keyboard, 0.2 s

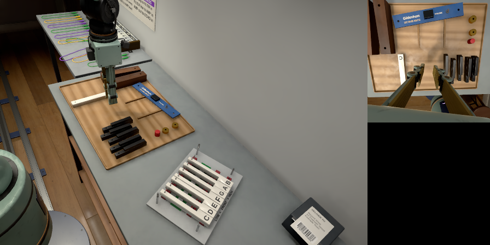R -208 628 777, 3 100 -2, 45 -3 -89, 32. Base. Camera 732, 9 69 72, 99 -13 0

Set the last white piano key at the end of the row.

> a42 f3 w29 q5
